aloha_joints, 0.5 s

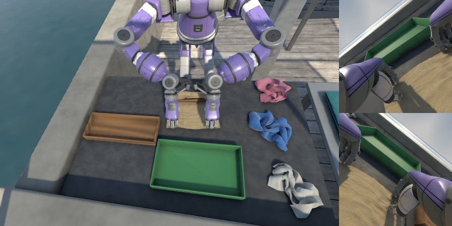R joints 115 36 -112 96 42 -54 83, 598 -121 824, 2 0 -100, 100 0 2, 26, tips 15 27 124, 21 67 125, 4 67 125, -13 68 122. L joints 109 26 -103 91 41 -63 83, 599 47 823, 2 1 -100, -100 0 -2, 25, tips 15 -27 125, 21 -67 125, 4 -67 125, -12 -67 122. Torso joints 400. Base. Camera 1049 -38 1647, -52 -12 -85, -7 99 -11
[1.903, 0.451, -1.805, 1.588, 0.708, -1.098, 1.450, 0.26, 0.015, -0.027, 0.125, 0.021, -0.067, 0.125, 0.004, -0.067, 0.125, -0.012, -0.067, 0.122, 2.008, 0.624, -1.953, 1.669, 0.738, -0.950, 1.456, 0.27, 0.015, 0.027, 0.124, 0.021, 0.067, 0.125, 0.004, 0.067, 0.125, -0.013, 0.068, 0.122, 0.400, 0.000, 0.000, 0.000]

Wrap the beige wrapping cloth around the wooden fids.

[1.891, 0.449, -1.807, 1.583, 0.694, -1.093, 1.456, 0.30, 0.015, -0.025, 0.125, 0.021, -0.069, 0.125, 0.004, -0.069, 0.125, -0.012, -0.070, 0.122, 1.997, 0.621, -1.953, 1.661, 0.726, -0.945, 1.460, 0.30, 0.015, 0.025, 0.124, 0.021, 0.068, 0.125, 0.004, 0.068, 0.125, -0.013, 0.069, 0.122, 0.400, 0.000, 0.000, 0.000]
